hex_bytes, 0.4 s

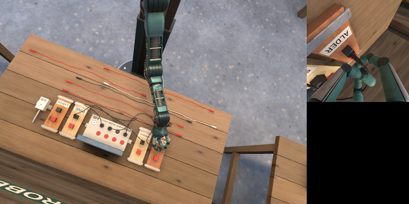R 220 1119 38, 13 56 -82, 11 -83 -55, 24, tips 0 29 105, 14 8 151, -14 8 151. Base. Camera 1194, 15 95 27, 99 -16 0

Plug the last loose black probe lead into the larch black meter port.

7FF80E7B8800800800D6D80080181C800800800800800800800800800
